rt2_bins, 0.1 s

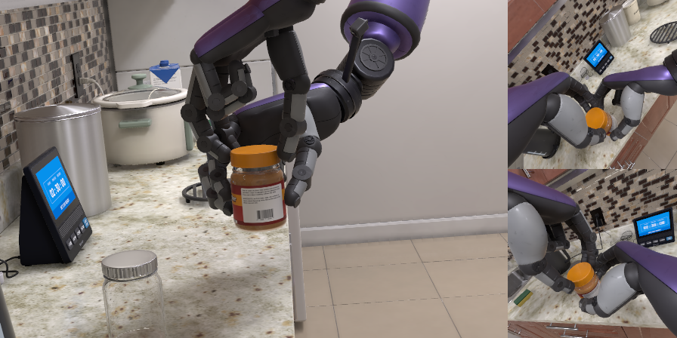R 723 -178 162, 12 83 -55, 99 -15 0, 68, tips 25 34 218, 41 129 220, 10 129 219, -18 75 98, -39 74 89. L 724 -172 236, 0 3 -100, -93 36 2, 64, tips 27 -35 218, 41 -124 219, 11 -126 219, -18 -75 98, -39 -73 89. Camera 677 1038 476, 4 -97 -22, -100 -2 -8

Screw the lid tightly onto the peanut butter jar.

0 128 129 129 128 128 130 173 128 128 128 128 128 128 128 128 128 128 128 128 128 128 128 127 128 128 128 128 102 181 128 128 128 128 128 128 128 128 128 128 128 128 128 128 128
